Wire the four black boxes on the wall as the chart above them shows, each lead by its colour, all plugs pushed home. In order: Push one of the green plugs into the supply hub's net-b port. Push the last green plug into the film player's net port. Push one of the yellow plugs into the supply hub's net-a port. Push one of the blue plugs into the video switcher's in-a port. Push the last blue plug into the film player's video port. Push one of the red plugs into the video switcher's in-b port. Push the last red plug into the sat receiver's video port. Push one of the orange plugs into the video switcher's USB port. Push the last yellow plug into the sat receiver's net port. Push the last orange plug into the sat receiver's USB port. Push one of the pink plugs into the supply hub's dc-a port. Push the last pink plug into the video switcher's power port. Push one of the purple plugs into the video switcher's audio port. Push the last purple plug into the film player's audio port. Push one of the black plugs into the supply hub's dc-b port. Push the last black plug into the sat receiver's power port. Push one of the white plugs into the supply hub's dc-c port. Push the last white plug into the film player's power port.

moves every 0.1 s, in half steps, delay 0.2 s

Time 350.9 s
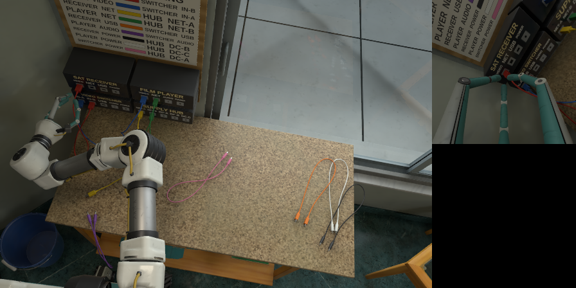C564 R396772421516530594492595471018t500485699i513508700m487508700e469717349

R488472448
R493482469
hold
hold
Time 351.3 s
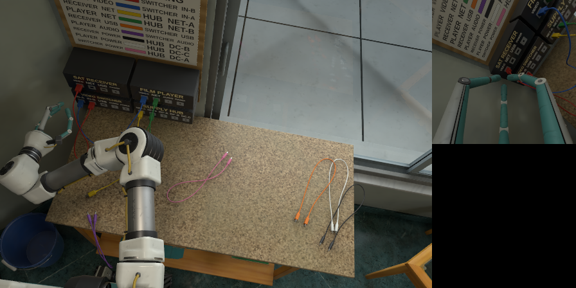C564 R394765409516530594492595471018t500485699i513508700m487508700e468714349

hold
hold
B500497500
B500491500
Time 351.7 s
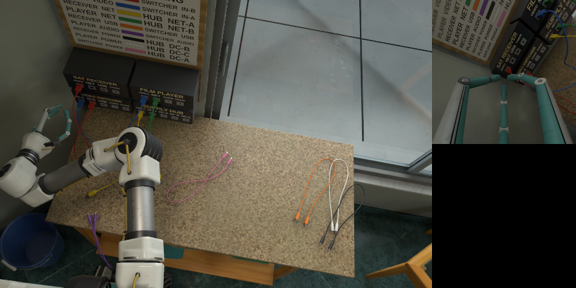C564 R394764407517530594492595471018t500485699i513508700m487508700e467713349

B499483500
B499476500
B499469500
B499463500
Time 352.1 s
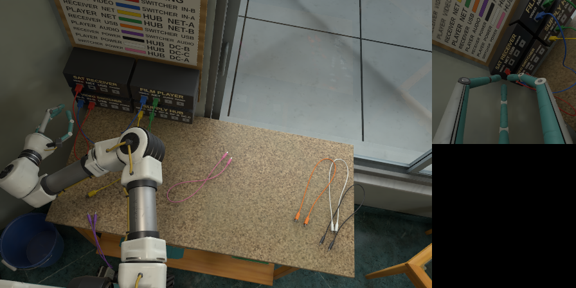C564 R397765406517530594493595471018t500485699i513508700m487508700e471713349

B499458500
B499453500
B498448500
B497443500
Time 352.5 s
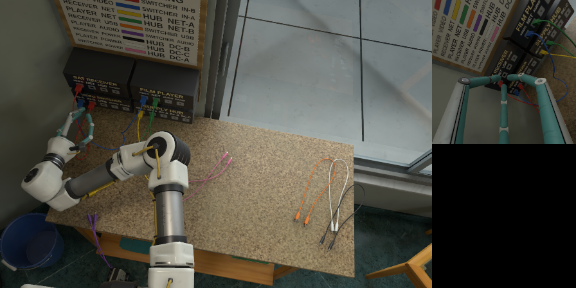C564 R415764404517530594492595471018t500485699i513508700m487508700e487713346

B498439500
B498435500
B497432500
B497430500
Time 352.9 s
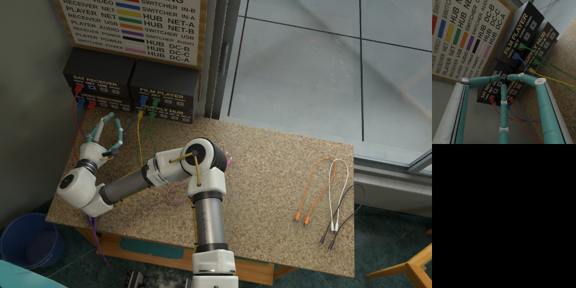C564 R440764400517529594492596471018t500485699i513508700m487508700e511713343

B498428500
B498427500
B497427500
B497427500
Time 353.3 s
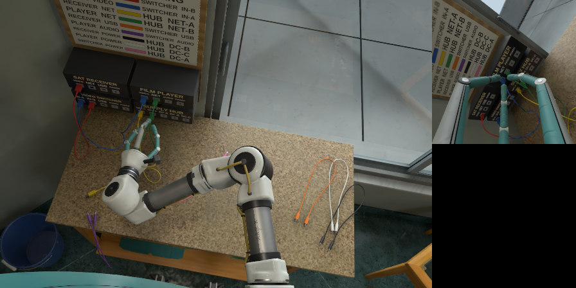C564 R470764395517530594492596471018t500485699i513508700m487508700e540713338

B497428500
B498429500
B498432499
B498435499
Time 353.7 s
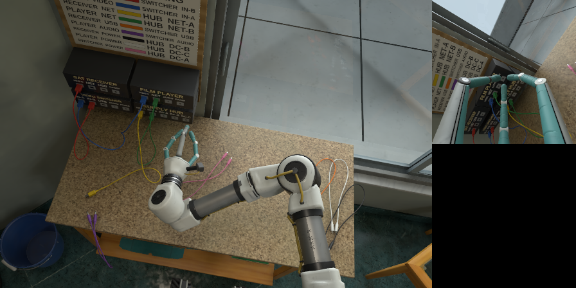C564 R501764391517530594492596471018t500485699i513508700m487508700e571713333

B497438500
B498442500
B498447500
B498452500
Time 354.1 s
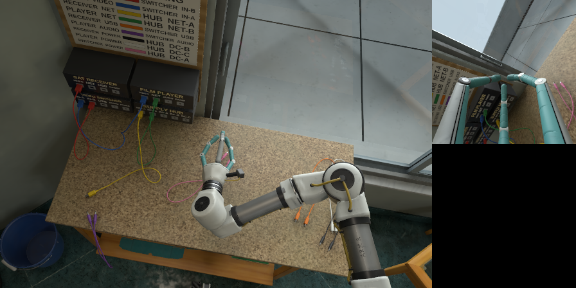C564 R530764386517530594492595471018t500485699i513508700m487508700e600713329

R493500499 B498458500
B499464500
B499469500
B499475500
